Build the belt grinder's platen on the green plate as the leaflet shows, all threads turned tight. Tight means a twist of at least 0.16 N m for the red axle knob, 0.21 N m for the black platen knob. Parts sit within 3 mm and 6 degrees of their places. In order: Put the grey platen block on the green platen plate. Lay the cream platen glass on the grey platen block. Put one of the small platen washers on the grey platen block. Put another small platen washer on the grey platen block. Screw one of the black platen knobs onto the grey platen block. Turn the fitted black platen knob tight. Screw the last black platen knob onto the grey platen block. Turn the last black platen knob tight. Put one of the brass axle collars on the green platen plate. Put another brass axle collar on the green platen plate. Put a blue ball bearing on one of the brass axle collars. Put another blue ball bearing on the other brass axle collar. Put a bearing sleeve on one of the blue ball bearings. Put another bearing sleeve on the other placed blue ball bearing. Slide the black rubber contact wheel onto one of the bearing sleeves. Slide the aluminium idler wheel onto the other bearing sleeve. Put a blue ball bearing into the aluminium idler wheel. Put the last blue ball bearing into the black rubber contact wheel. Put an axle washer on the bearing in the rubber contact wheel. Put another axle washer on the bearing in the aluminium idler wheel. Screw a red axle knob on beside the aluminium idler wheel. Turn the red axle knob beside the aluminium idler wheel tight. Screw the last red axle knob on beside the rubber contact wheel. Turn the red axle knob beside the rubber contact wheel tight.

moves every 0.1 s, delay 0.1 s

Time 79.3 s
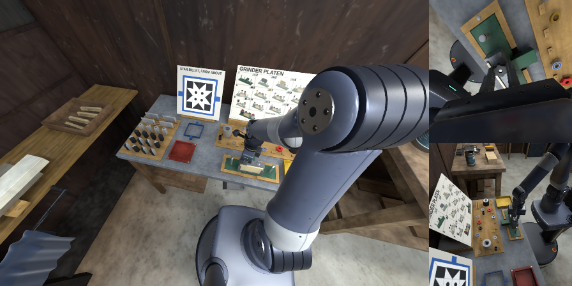C554 R540655333500600500561500579026e543529281

R500500500500555500500
R500500500500556500500
R500500500500555500500
R500500500500555500500
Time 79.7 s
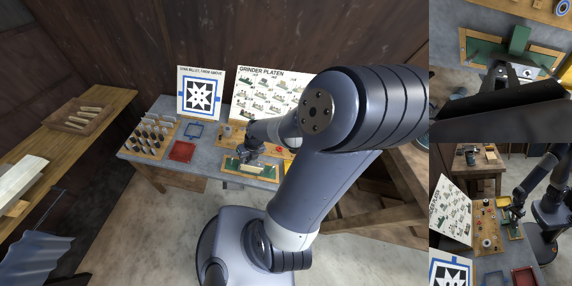C554 R540655333500600500600500508026e543529281

R500500500500555500500
R500500500500555500500
R501500500500556500500
R501500500500555500500
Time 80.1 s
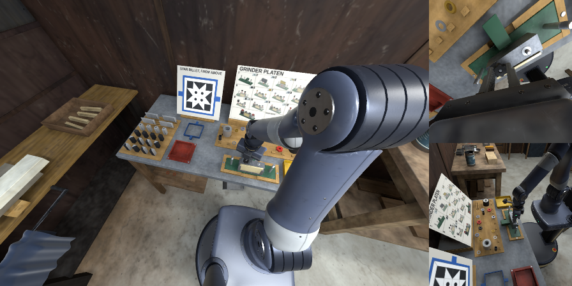C554 R540655333500600500572500431026e543529281

R501500500500554500500
R500500500500555500500
R500500500500554500500
R501500500500555500500
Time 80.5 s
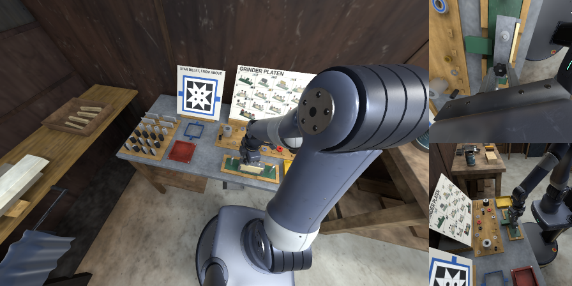C554 R540655333500600500508500400026e543529281

R501500500500554500500
R501500500500547500500
R501500500500538500500
R500500500500529500500
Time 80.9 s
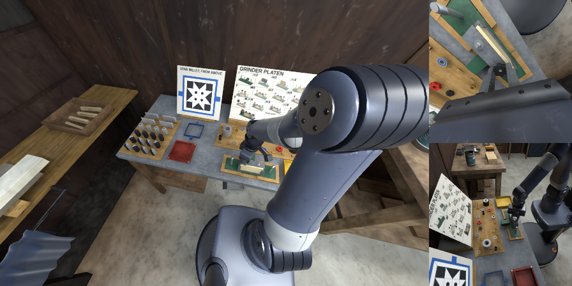C554 R540655333500600501431500428026e543529281

R500500500500523500500
R501500500500513500500
R501500500500505500500
hold
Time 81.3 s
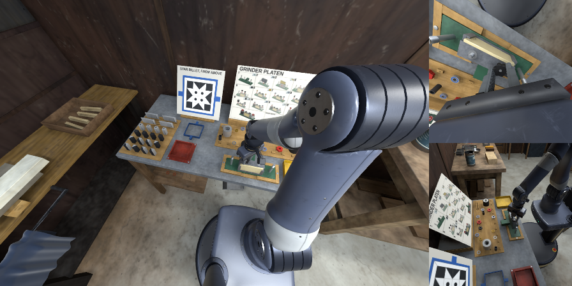C554 R540655333500600500415500448026e543529281

hold
R501500500500501500510
hold
hold
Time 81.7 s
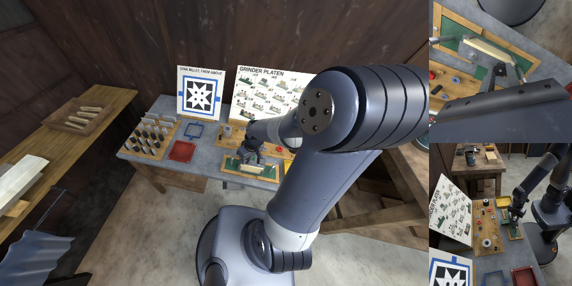C554 R541655333500600501414500449032e543529282

R500499499
R500498499
R500491499
R501484501500499500500
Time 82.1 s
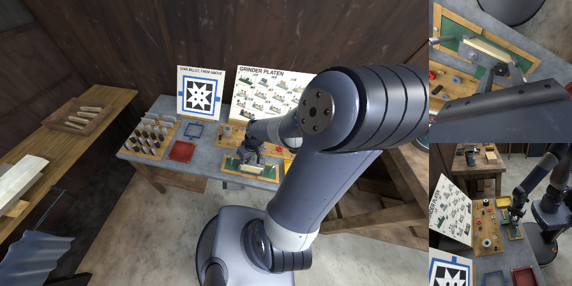C554 R540655333500600500414500449036e543529280

R503480506500493500500
R505481513500485500500
R507492523500474500500
R510503532500466500500
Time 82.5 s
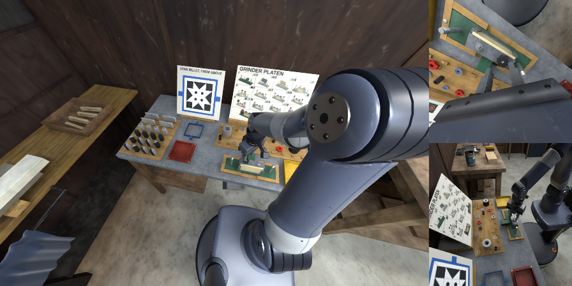C554 R541647336500600501420501440036e544528277

R512508536499462500500
R512509538500459500500
R511509537501460500500
R512509536500460500500
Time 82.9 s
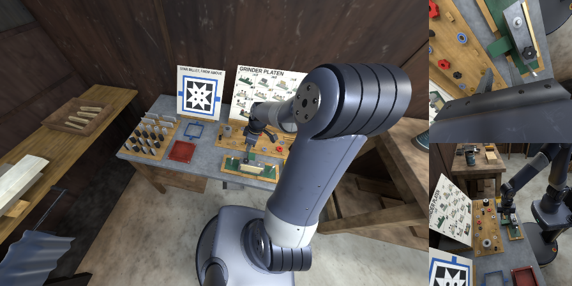C554 R547650353500600500472500404036e546535293

R512509538500459500500
R512509538501459500500
R512509537501459500500
R512509537501459500500
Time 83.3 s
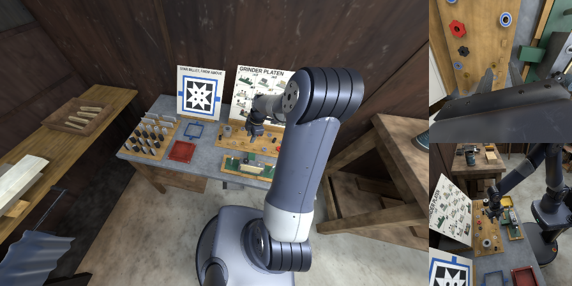C554 R552655370500600500534500406036e548543307

R512509537501460500500
R511508535500462500500
R509507529500468500500
R507505522501475500500
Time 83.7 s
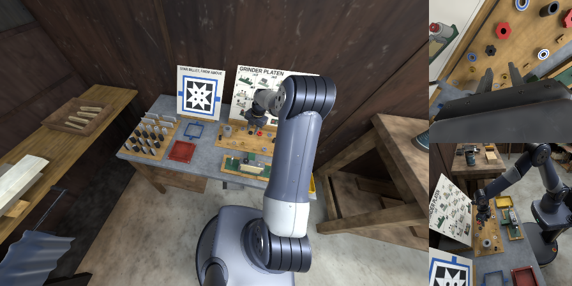C554 R556658385500600500577500436036e550552315

R504502513501484500500
R502500504500493500500
hold
hold
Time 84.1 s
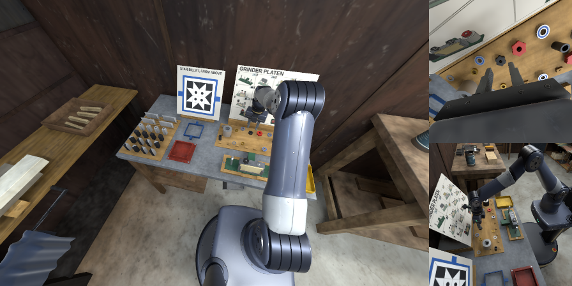C554 R558660391500600500591500458036e551557320

hold
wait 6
R500505498
R500512498501499500500
R500520499
